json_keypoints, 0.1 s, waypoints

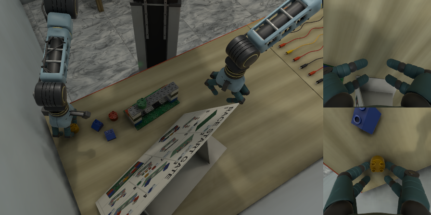R 466 -279 21, 0 -14 -99, 100 1 0, 29, tips 18 -22 132, 19 24 131, -19 24 132, -19 -24 132. L 349 259 81, 0 0 -100, 53 85 0, 33, tips 19 25 109, 19 -24 109, -19 -25 109, -19 24 109. Base. Camera 795 61 792, -48 -2 -88, -4 100 0
{"right": {"points": [466.0, -262.1, 140.0, 441.3, -278.9, 21.2, 490.5, -278.6, 21.1], "thumb": [18.4, -21.7, 131.6], "index": [18.6, 23.7, 131.5], "middle": [-18.6, 24.4, 131.6], "ring": [-18.6, -24.3, 131.6]}, "left": {"points": [349.0, 258.7, 201.4, 362.7, 281.4, 81.4, 334.6, 236.7, 81.4], "thumb": [18.5, 24.5, 109.3], "index": [18.6, -24.4, 108.8], "middle": [-18.6, -24.6, 108.9], "ring": [-18.6, 24.5, 109.2]}, "base": [0.0, 0.0, 0.000]}

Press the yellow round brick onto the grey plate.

{"right": {"points": [465.9, -262.6, 146.3, 450.3, -278.9, 27.4, 481.5, -278.7, 27.4], "thumb": [18.4, -4.9, 126.1], "index": [18.6, -0.1, 122.7], "middle": [-18.6, 0.7, 123.0], "ring": [-18.6, -0.6, 123.1]}, "left": {"points": [349.0, 258.9, 201.3, 362.6, 281.5, 81.4, 334.7, 236.9, 81.3], "thumb": [18.5, 25.4, 108.8], "index": [18.6, -24.7, 108.9], "middle": [-18.6, -25.4, 109.0], "ring": [-18.6, 25.1, 108.9]}}
